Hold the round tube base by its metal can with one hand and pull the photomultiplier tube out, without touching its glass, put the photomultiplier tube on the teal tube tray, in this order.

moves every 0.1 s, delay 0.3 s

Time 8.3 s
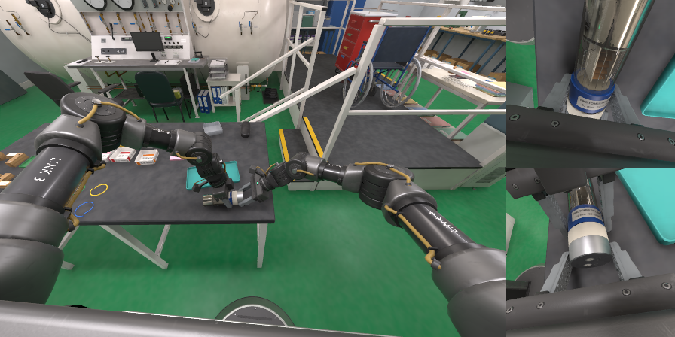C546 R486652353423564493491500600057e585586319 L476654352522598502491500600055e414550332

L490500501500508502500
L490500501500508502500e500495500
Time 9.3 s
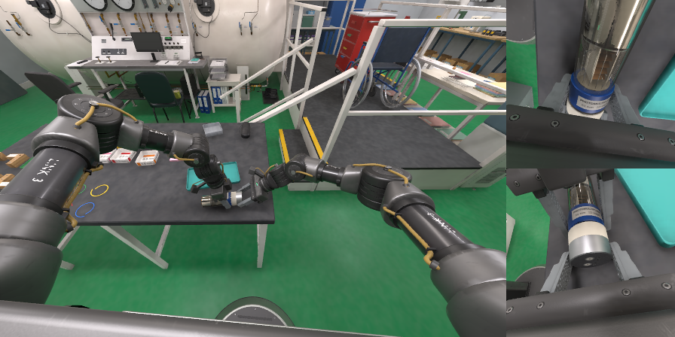C546 R486653353423563493491499600057e584587319 L474656352522597502489500599055e413550332

L489500500500502502500e490506498
L489500499500496502500
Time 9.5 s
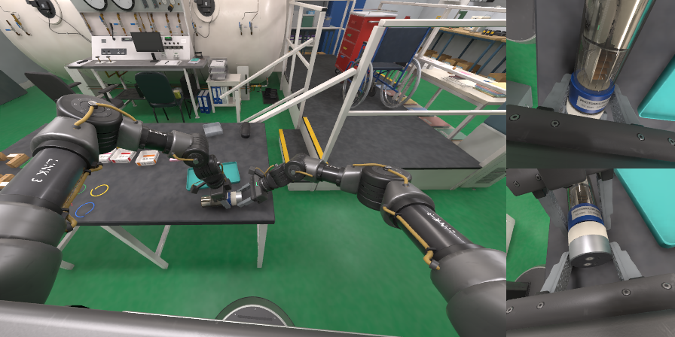C546 R486653353423563494492500600057e585587318 L474655352522597502491500600055e413550332

L489501499500495502500
hold
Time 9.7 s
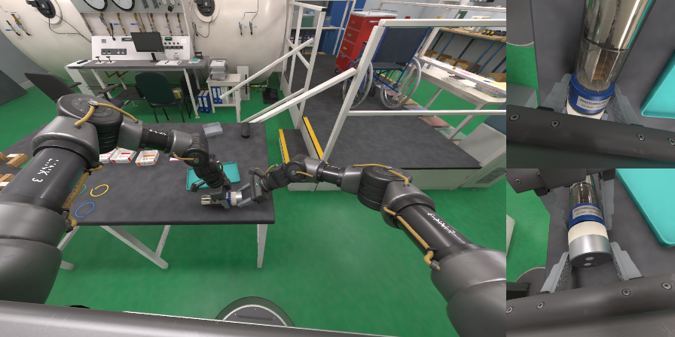C546 R486653353423563494492500600057e585587318 L474655352523597501496500600055e412550332

hold
L500499500
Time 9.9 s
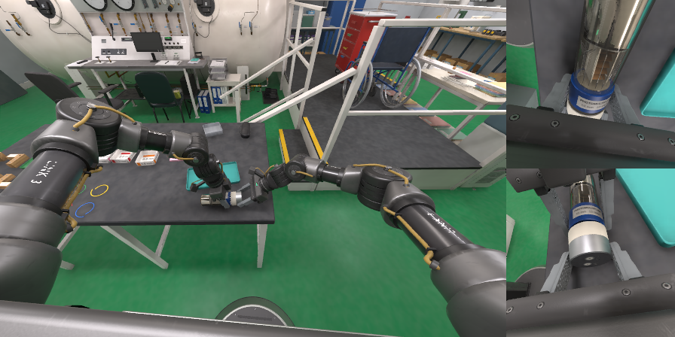C546 R486653353423563494491500600057e584587318 L474656352523597501495500600055e411552331

R500500500
L498498500
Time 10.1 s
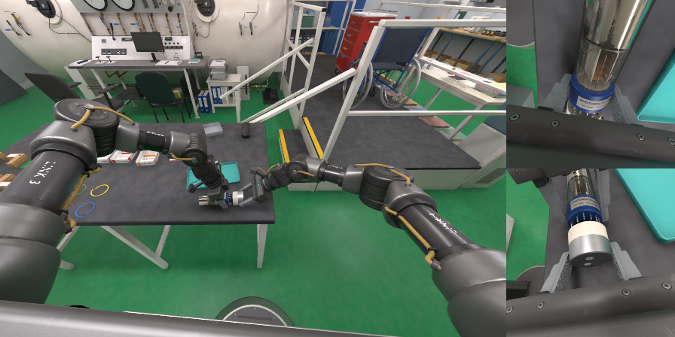C546 R488654354423564494492500600057e586587318 L471656352521598502492500600055e410552331

L497497499
L495489500
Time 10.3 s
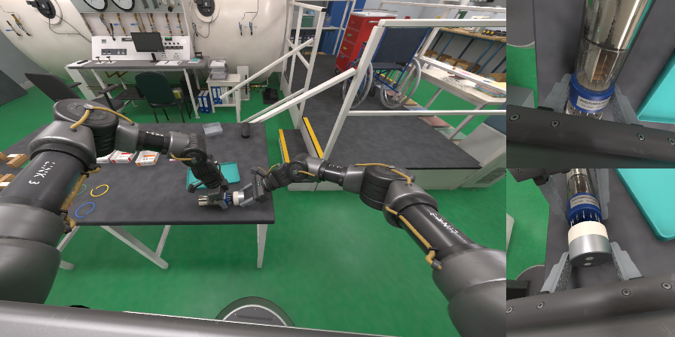C546 R488654354423564494492500600057e586587318 L471656352521598502492500600055e410552331

L495477500
R500500500501500500527 L495463503501499500500
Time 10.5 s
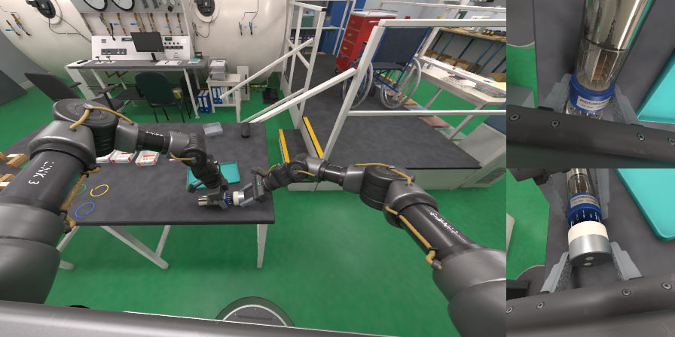C546 R488654354423564494492500600057e586587318 L471656352521598502492500600055e410552331

L496453507502497501500
L495454518503496501500
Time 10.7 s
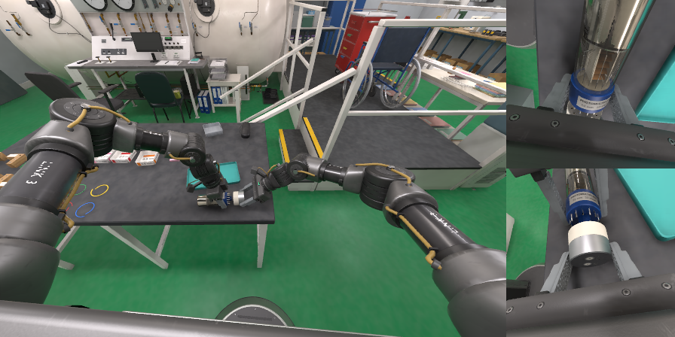C546 R488654354423564494492500600057e586587318 L470654352521598502492500600055e409551331

L493465530504495501500e502476497
L490481544504495501500e506487500
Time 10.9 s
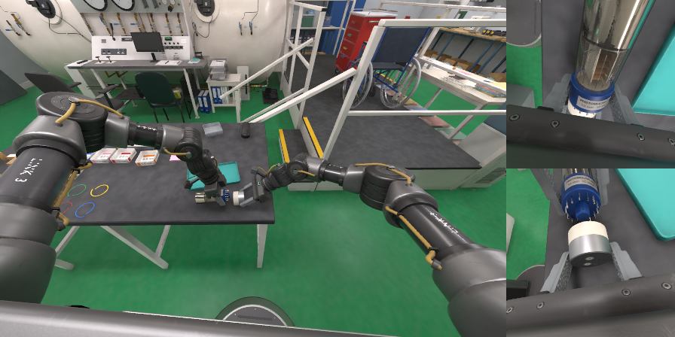C546 R488654353423564494492500600057e586587318 L469648352521598502492499600055e406547330

L488493554504495501500e511497503
R502498501 L486500558504495501500e516505506
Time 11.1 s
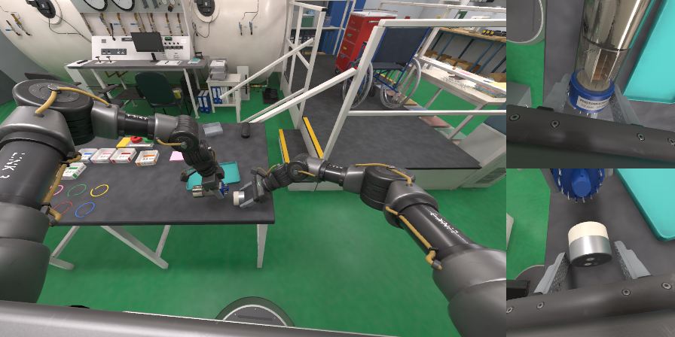C546 R488654354423564494492499600077e586587318 L468639355520598505489497599055e405541329

R506494500 L485505557504495501500e518510507
R512485501 L488511550504496501500e521514508
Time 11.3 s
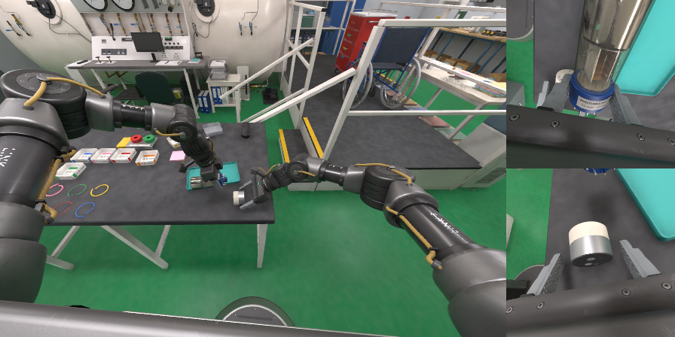C546 R488654354423564494492499600084e586587319 L466634363520598508485494599055e406537329

R520476501 L490520539503497501500
R524467501 L494524526
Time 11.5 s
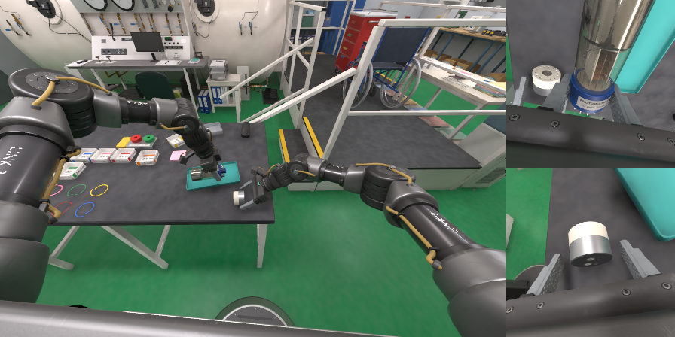C546 R488653353424564494492499600084e587586318 L464634374519598511482492598055e409538329

R526458501 L496522516
R524451501499500500500 L498514508
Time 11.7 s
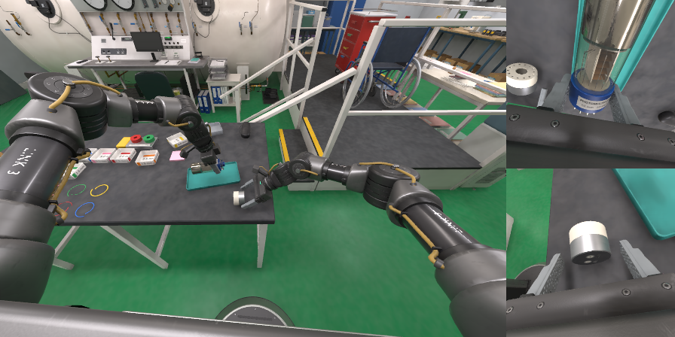C546 R490651354424564495492499600084e589585318 L461635385518597514480490597055e413541331

R523448501
R520454500 L499501499
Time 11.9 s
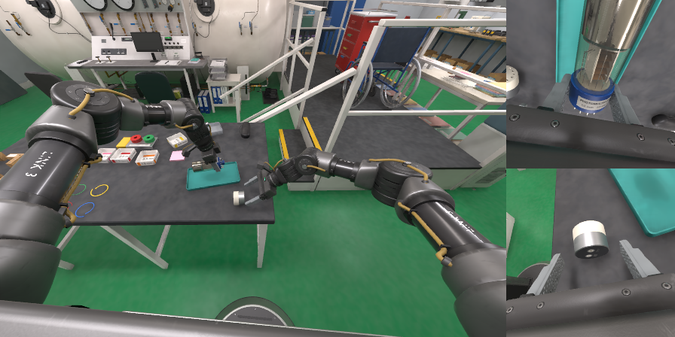C546 R495645354423564495492499600084e594581318 L460640390518597515478489597055e416545332

R515465500 L500500499
R508479500
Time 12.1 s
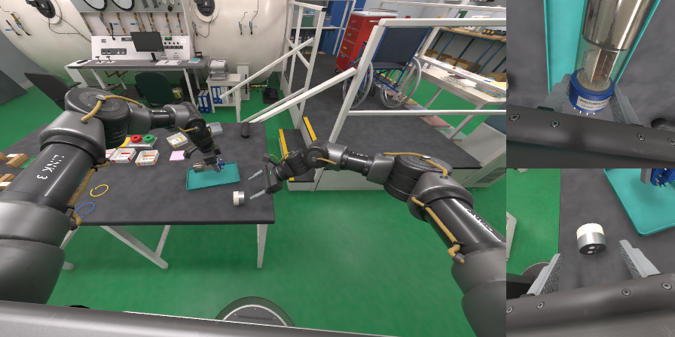C546 R500636354423564495493499600084e599576318 L459644392518597515478489597055e418548333

R504491500
hold
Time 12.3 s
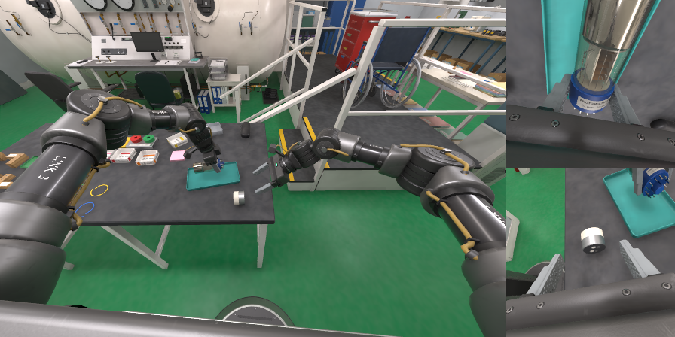C546 R504626355424564495493499600084e604570317 L459644393518597515478489597055e418548333

hold
hold
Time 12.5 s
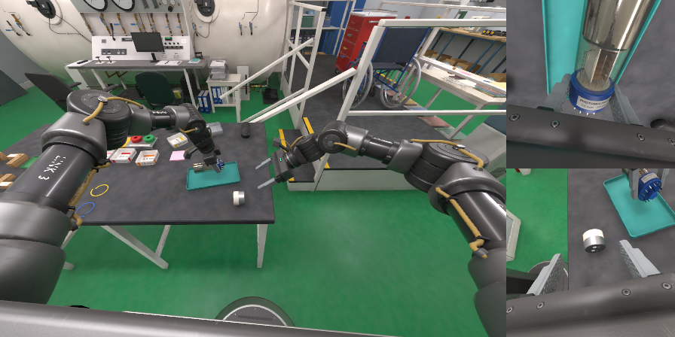C546 R506621355424564495493500600084e606567317 L459644393518597515478489597055e418549333

hold
L500504499
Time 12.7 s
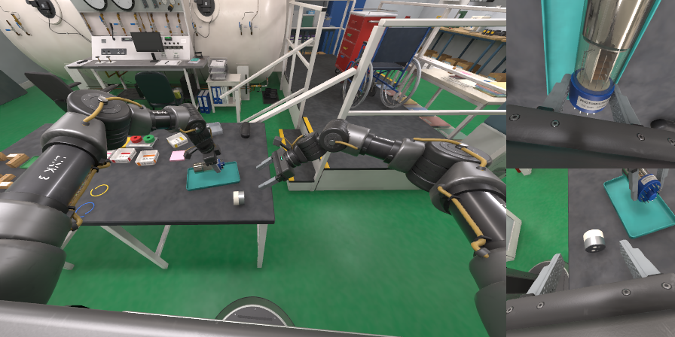C546 R506621355424564494492500600084e606567317 L459644393518597515478489597055e418549333

L500510499501500500500
L500517498
L500521498
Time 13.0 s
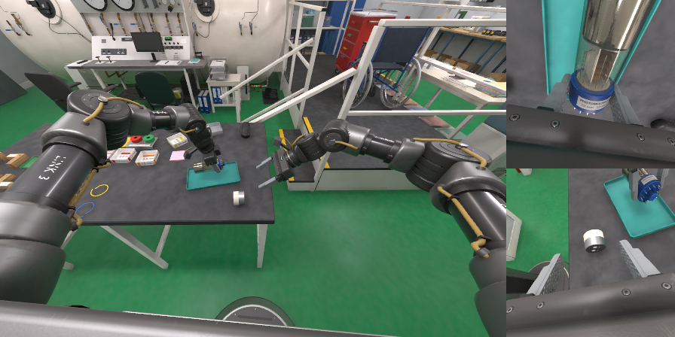C546 R506621355423564494492500600084e606567317 L459644393518597515478489597055e418549333

L500520498
L500515499
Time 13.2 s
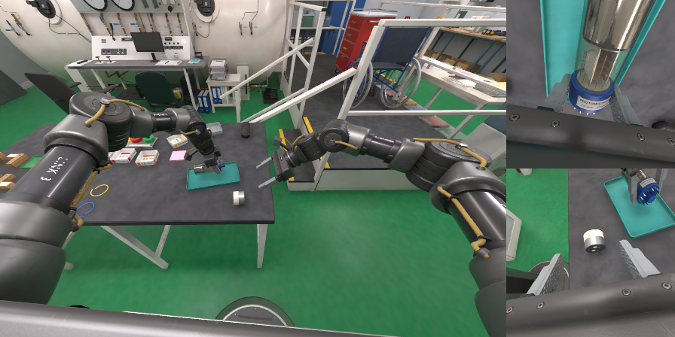C546 R506621355423564494492500600084e606567317 L459647392518597516478488597055e418550333

L500509500
L500505500
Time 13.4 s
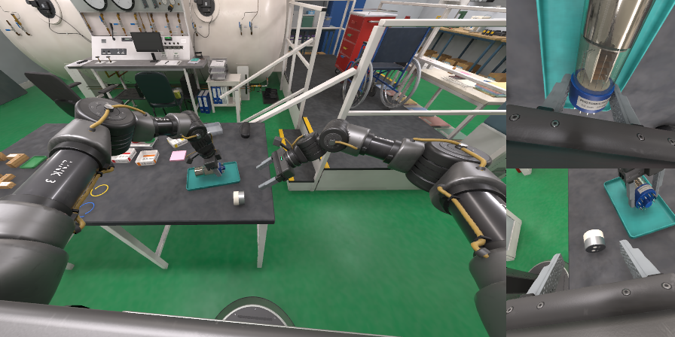C546 R506621355423564494492500600084e606567317 L459651392518597516478488597055e418553333

L500502500
hold
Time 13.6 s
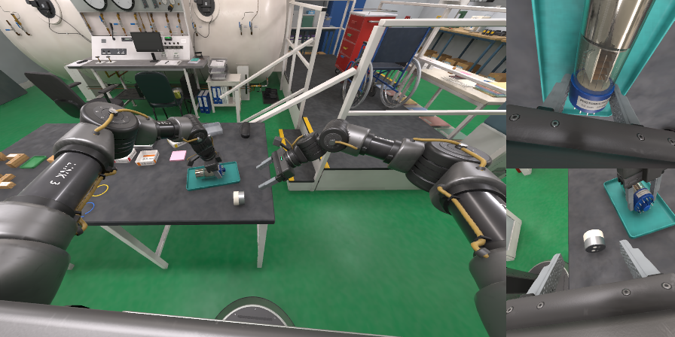C546 R506621355423564494492500600084e606567317 L459654392518597516478488597055e419555333

hold
L500502499500500500518
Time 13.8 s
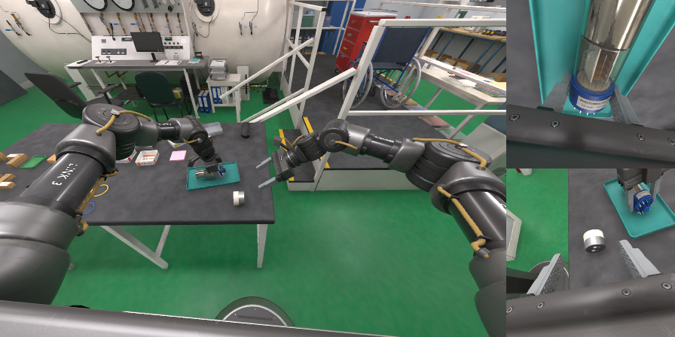C546 R506621355423564494492500600084e606567317 L459655392518597516478488597055e419556333

hold
hold
L500501500
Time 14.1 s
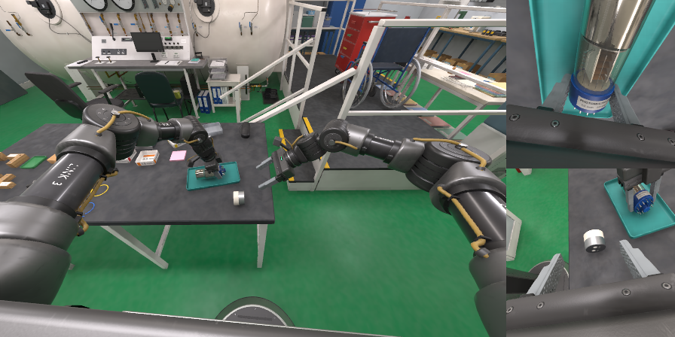C546 R506621355423564494492500600084e606567317 L459655392518597516478488597055e419556333

L500498500
R500499500 L500494499
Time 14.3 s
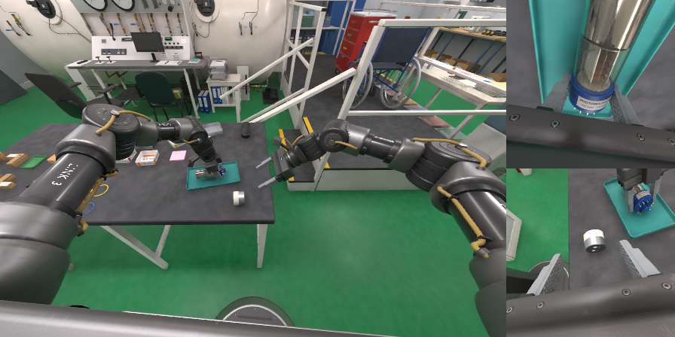C546 R506621355423564494492500600084e606567317 L459655392518597517478487597062e419556333

L498488498
L496479496
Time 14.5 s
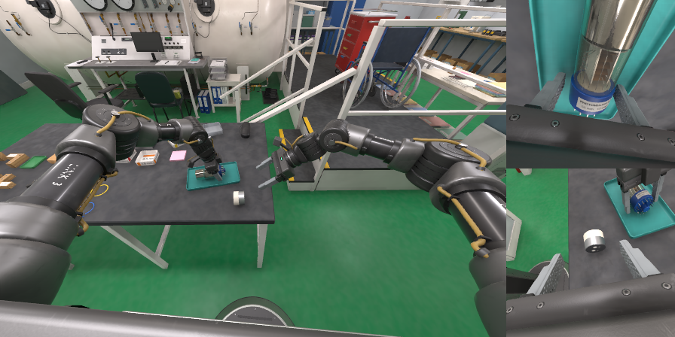C546 R506621355423564494492500600084e606567317 L459655392518597516478488597073e419556333

L494470495e487474497
L495462492
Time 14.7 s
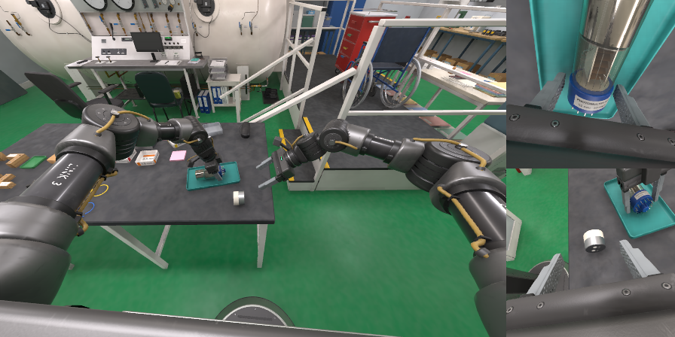C546 R506621355423564494492500600084e606567317 L459654392518597516478488597073e419556333

L495456490
L497454488
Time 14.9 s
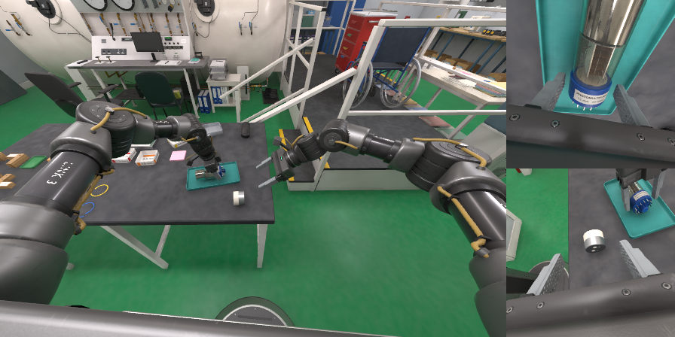C546 R506621355423564494492500600084e606567317 L458651391518597516478487597073e417553333

L497455487
L499465489
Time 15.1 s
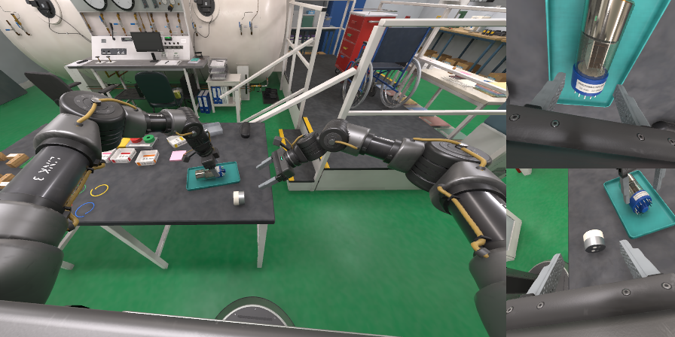C546 R506621355423564494492500600084e606567317 L457644390518597517478487597073e414547332

L499476493
L500488496
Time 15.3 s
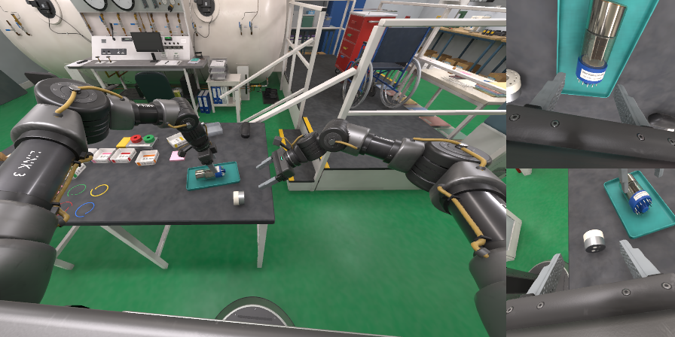C546 R506621355423564494492500600084e606567317 L457635388518597517478487597073e410541330

hold
hold
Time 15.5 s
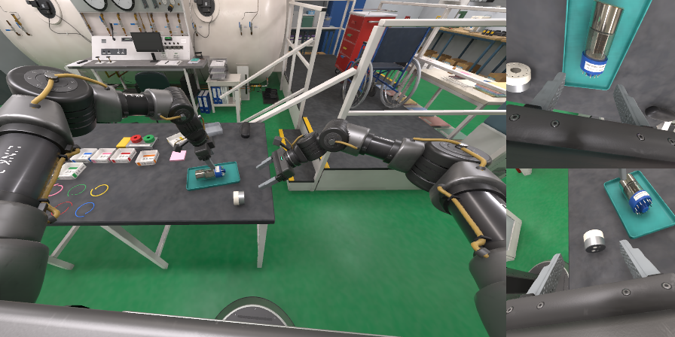C546 R506621355423564494492500600084e606567317 L456627386518597517478487597073e408536329

hold
hold
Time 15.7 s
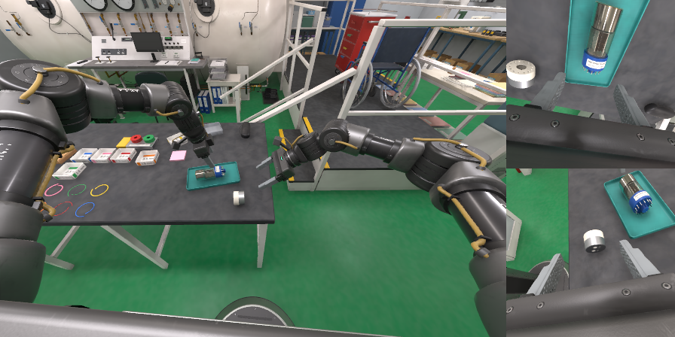C546 R506621355423564494492500600084e606567317 L456624385518597517478487597073e407534328

hold
hold
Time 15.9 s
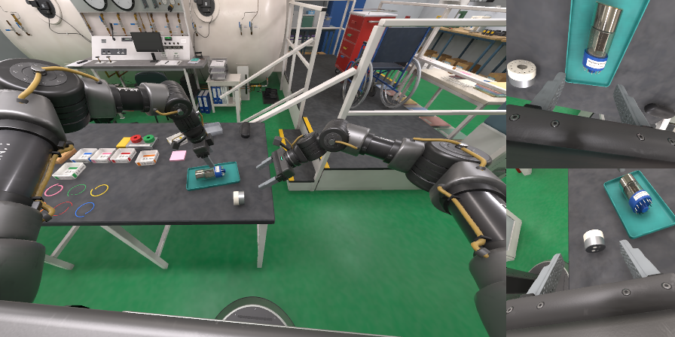C546 R506621355423564494492500600084e606567317 L456624384518597517478487597073e407534328

hold
hold
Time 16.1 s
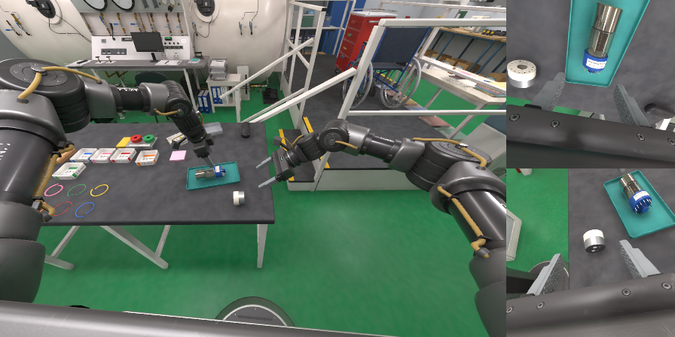C546 R506621355423564494492500600084e606567317 L456624384518597516478488597073e407534328

hold
hold
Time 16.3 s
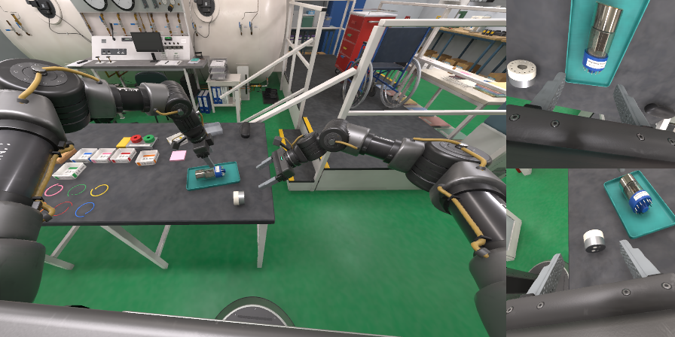C546 R506621355423564494492500600084e606567317 L456624384518597516478488597073e407534328

hold
hold
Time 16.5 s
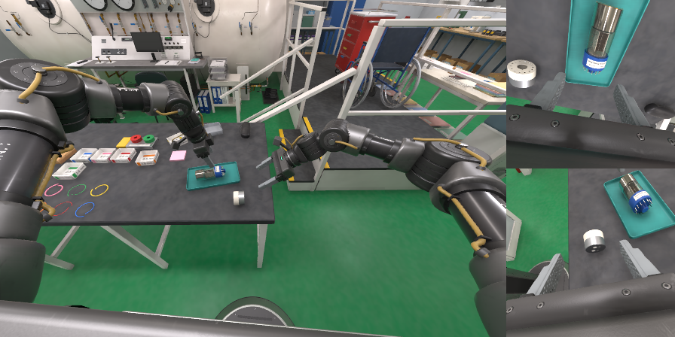C546 R506621355423564494492500600084e606567317 L456624384518597516478488597073e407534328

done
